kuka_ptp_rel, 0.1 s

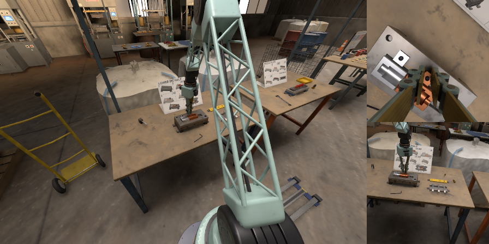R joints 17 46 94 0 39 -48, 828 -246 111, 0 0 -100, 52 -86 0, 14. Torso joints 189. Base. Camera 56 174 775, 67 -32 -67, -43 -90 0

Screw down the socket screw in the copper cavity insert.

PTP_REL {A1 0.03, A2 0.03, A3 -0.07, A4 0.00, A5 0.04, A6 3.68}
GRIP(0.1)
